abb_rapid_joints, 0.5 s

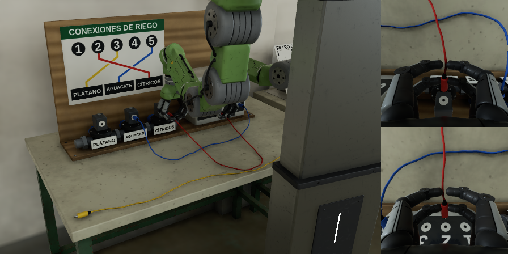R joints -17 23 33 39 141 117 57, 591 -40 69, -1 -1 -100, -19 98 -1, 4, tips 18 -10 130, 18 10 130, -18 13 131, -18 -13 131. L joints 0 7 38 65 57 -143 -24, 546 199 111, -1 -1 -100, -17 99 0, 5, tips 18 10 130, 18 -10 131, -18 -13 131, -18 13 132. Torso joints 745. Base. Camera -801 646 704, 85 -33 -40, -36 -93 1
T_ROB_R: MoveAbsJ [-17.3,23.1,32.8,38.9,140.6,116.8,57.3], vmax, fine, tool0;
T_ROB_R: g_MoveTo 4.3;
T_ROB_R: Set_thumb [18.3,-10.0,130.3];
T_ROB_R: Set_index [18.4,10.2,130.5];
T_ROB_R: Set_middle [-18.4,12.6,131.4];
T_ROB_R: Set_ring [-18.4,-12.7,131.5];
T_ROB_L: MoveAbsJ [0.3,6.9,38.1,65.4,56.9,-143.4,-23.8], vmax, fine, tool0;
T_ROB_L: g_MoveTo 4.6;
T_ROB_L: Set_thumb [18.5,10.4,130.4];
T_ROB_L: Set_index [18.4,-10.2,130.6];
T_ROB_L: Set_middle [-18.4,-12.8,131.4];
T_ROB_L: Set_ring [-18.4,12.7,131.5];
Set_torso [745.3];
Set_base [0.0,0.0,0.0];

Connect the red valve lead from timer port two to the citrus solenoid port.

T_ROB_R: MoveAbsJ [-17.1,25.2,30.8,37.9,141.9,114.9,58.1], vmax, fine, tool0;
T_ROB_R: g_MoveTo 4.6;
T_ROB_R: Set_thumb [18.7,-9.2,130.1];
T_ROB_R: Set_index [18.4,10.3,130.6];
T_ROB_R: Set_middle [-18.4,-1.4,123.3];
T_ROB_R: Set_ring [-18.4,1.3,123.3];
T_ROB_L: MoveAbsJ [0.5,8.4,36.5,65.1,55.3,-141.4,-25.4], vmax, fine, tool0;
T_ROB_L: Set_thumb [18.5,9.6,130.4];
T_ROB_L: Set_index [18.4,-9.8,130.3];
T_ROB_L: Set_middle [-18.4,1.3,123.3];
T_ROB_L: Set_ring [-18.4,-0.5,124.2];
Set_base [-0.1,0.0,0.0];
